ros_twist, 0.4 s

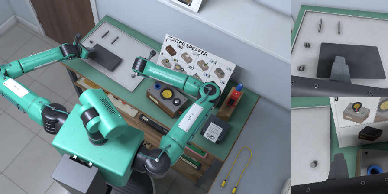R 602 13 137, 48 -5 -87, -8 -100 2, 0. L 619 404 107, 72 -24 -65, -32 -95 -1, 0. Base. Camera -238 -324 1506, 43 19 -88, 41 -91 1

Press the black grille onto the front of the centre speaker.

right_twist: {linear: {x: 0.011, y: 0.227, z: -0.039}, angular: {x: 0.03, y: 0.18, z: -0.14}}
right_gripper: {position: 0.000}
left_twist: {linear: {x: 0.025, y: 0.174, z: -0.034}, angular: {x: -0.02, y: -0.02, z: 0.24}}
left_gripper: {position: 0.000}
cmd_vel: {linear: {x: 0.000, y: 0.000}, angular: {z: 0.000}}
